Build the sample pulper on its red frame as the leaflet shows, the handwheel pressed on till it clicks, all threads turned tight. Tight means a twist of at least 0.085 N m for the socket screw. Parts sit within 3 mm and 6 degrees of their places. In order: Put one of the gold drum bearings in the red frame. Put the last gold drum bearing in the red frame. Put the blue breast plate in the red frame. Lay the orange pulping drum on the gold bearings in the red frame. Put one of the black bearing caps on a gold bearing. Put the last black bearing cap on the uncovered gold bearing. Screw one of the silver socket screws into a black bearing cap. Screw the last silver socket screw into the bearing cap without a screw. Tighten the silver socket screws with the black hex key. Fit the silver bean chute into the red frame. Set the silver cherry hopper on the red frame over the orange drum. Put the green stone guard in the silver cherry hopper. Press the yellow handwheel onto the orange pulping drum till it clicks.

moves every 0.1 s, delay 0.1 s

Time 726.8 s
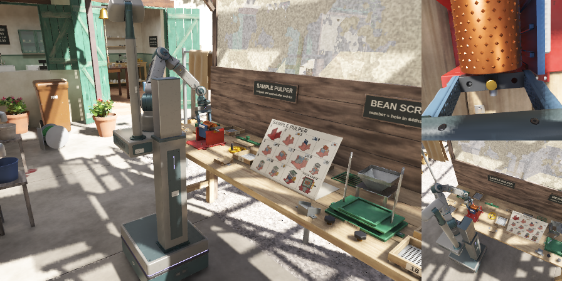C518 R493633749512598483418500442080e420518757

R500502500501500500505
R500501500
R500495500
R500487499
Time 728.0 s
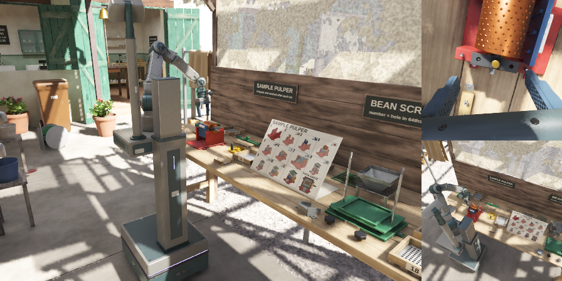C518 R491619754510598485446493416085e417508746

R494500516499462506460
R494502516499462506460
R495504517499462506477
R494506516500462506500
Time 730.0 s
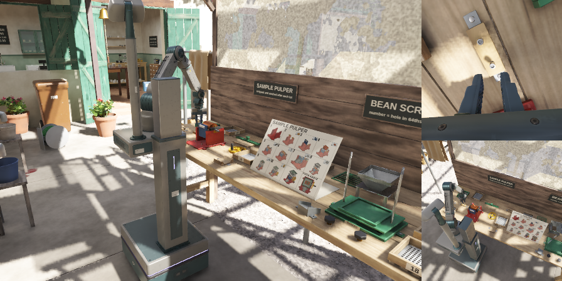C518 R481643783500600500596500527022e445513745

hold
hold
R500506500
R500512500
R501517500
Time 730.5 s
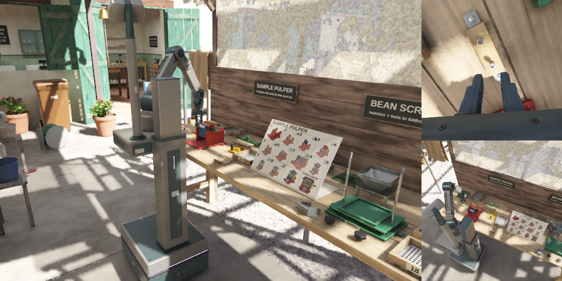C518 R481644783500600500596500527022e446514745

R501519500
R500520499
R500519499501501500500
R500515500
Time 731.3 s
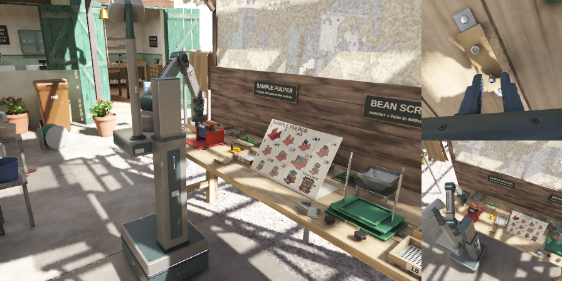C518 R481656783500600500596500526022e451521751

R500500500500500500478
hold
hold
hold
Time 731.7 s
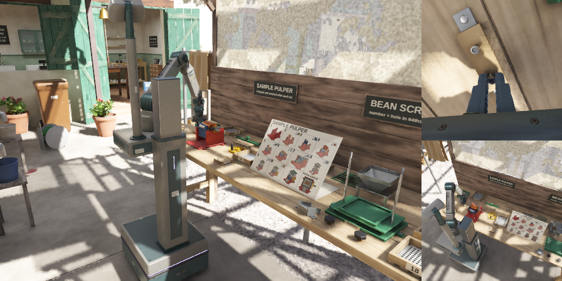C518 R481656783500600500596500526009e451522751

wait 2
R500494500
R500486500
R500476499
R500469496500497500500
R503462490500491500500
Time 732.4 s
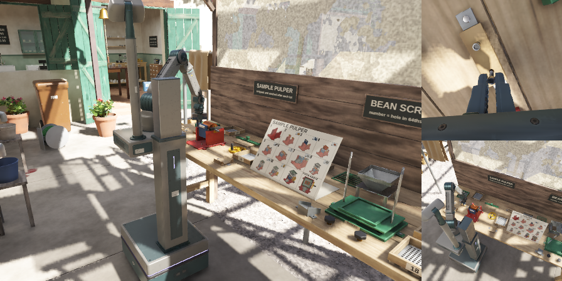C518 R481651783500600500596500526009e449518748

R507457482500483500500
R511455472500474500500
R514456464500466500500
R515457459499461500500
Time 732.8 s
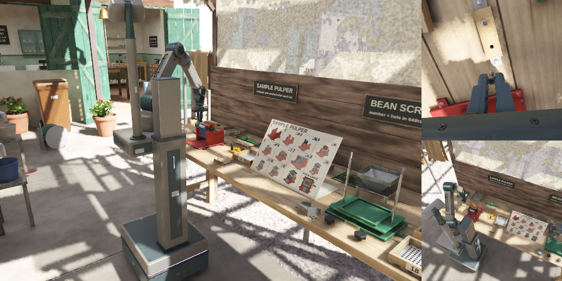C518 R484634776500600501588500548009e446507735

R515459458499460500500
R515463458500459500500
R516469457500459500500
R516478457500459499500
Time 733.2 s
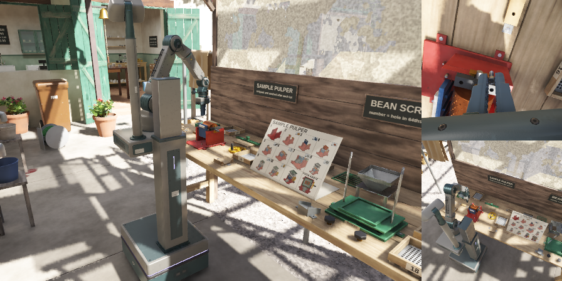C518 R490617759500600500548500588009e445497715

R515486458499459499500
R515493458499458500500
R515499459499460500500
R512502469500471500500
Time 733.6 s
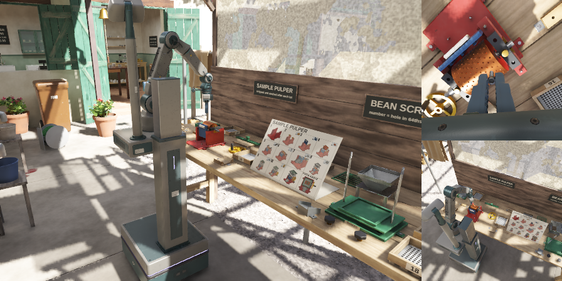C518 R496610741500600500491500600009e443493704

R507503481500481500500
R504504488500487500500e510501486
R504505489500488500500e516502476
R506504487500489500500e517503470
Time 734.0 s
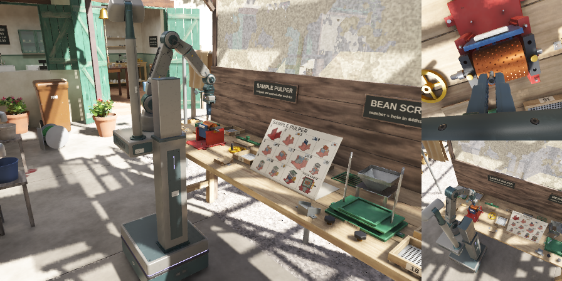C518 R500612732500600500459500591009e445493698

R505504487500488500500e517505470
R505507486500487500500e519508466
R507515482500483500500e527514458
R508520481500482500500e530518457
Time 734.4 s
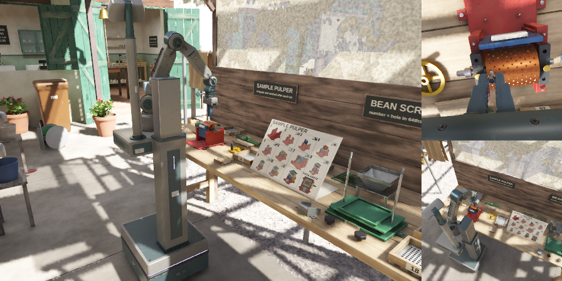C518 R502614726500600500444500583009e452495686

R505521487501487500500e525515472
R502518494e516510490
R500514499500498499500e510506500
R500509500
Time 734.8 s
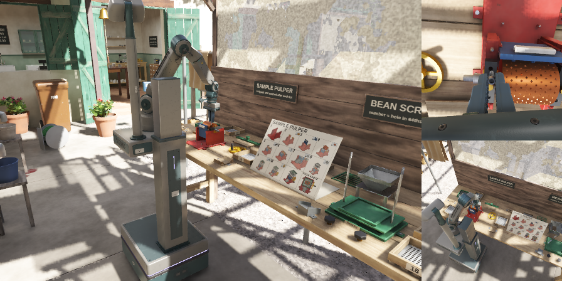C518 R504622720500600501430499571009e463501674

hold
hold
hold
hold
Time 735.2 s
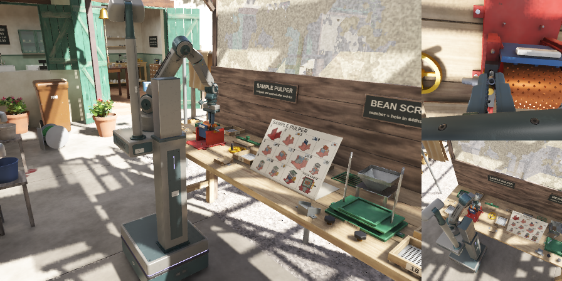C518 R504624720500600500429500571009e464502674

R502501500
R503502501500500501500
R502503501
R501503501
R500503500
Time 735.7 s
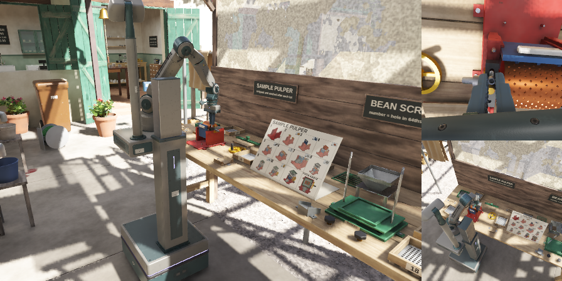C518 R505625721499600500429499571009e465503674

R500504500
R500504500
R500503500
hold
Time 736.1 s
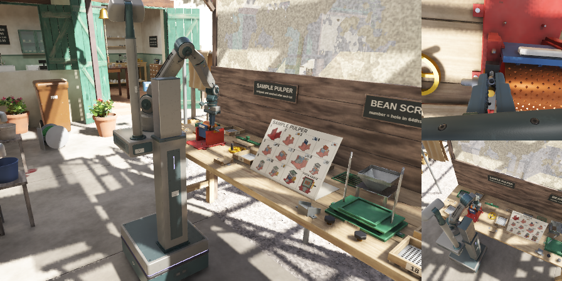C518 R505627721500600500429499571009e467503675

R500501500
hold
hold
R500501500
R499504500
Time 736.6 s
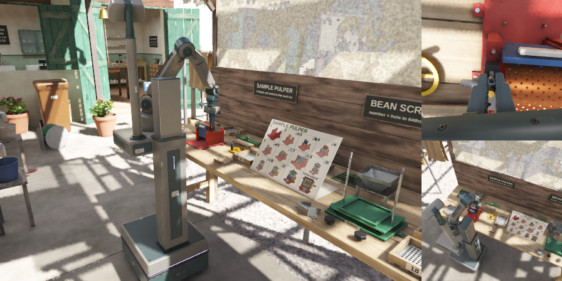C518 R505627721500600500429499571009e467504675

R499506500
R500508500
R500507500
R500506500
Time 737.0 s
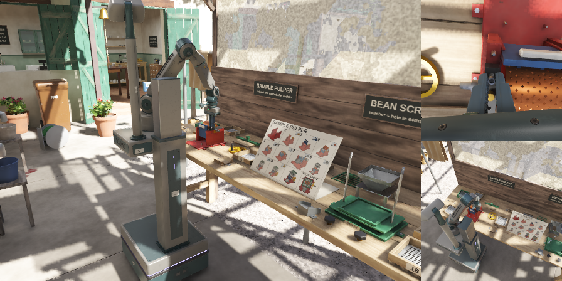C518 R505629721500600500429499571009e469504675

hold
hold
R500502499499512500500
R500502499499526500500
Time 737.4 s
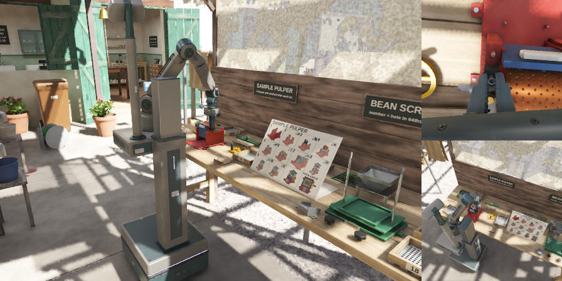C518 R505630721500600500429499571009e469505676

R500502499500542500500
R500502499500553500500
R500502499499560500500
R500502499499561500500
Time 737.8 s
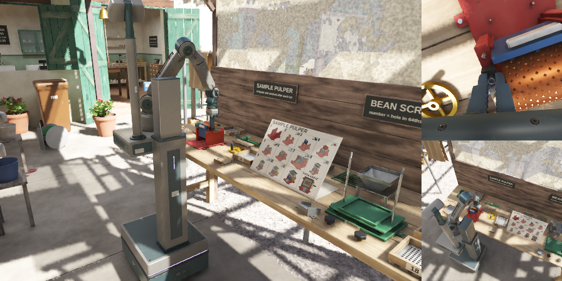C518 R505630721500600500475500597009e467503681

R500502500500561500500
R500502500500561500500
R500502500500562500500
R500502500500562500500e496498515
